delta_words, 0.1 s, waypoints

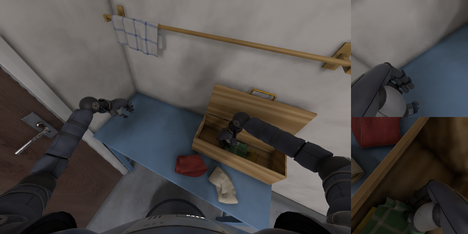R 290 685 327, 46 86 -24, -76 52 38, 0, tips 15 42 122, 20 56 125, 4 55 125, -13 50 122, -27 52 109. L -264 577 474, 14 99 8, -45 14 -88, 25, tips 15 -27 124, 21 -67 125, 4 -66 125, -13 -67 121, -27 -69 109. Base. Head 0 52. Camera 721, 0 79 61, 100 0 0

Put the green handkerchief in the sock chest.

R right 0 tipleft 1t502512495i500488496m500497498r500502500l499502500 L right 0 open 1t500500500i500499500m500500500r500501500l500500500 B500500501
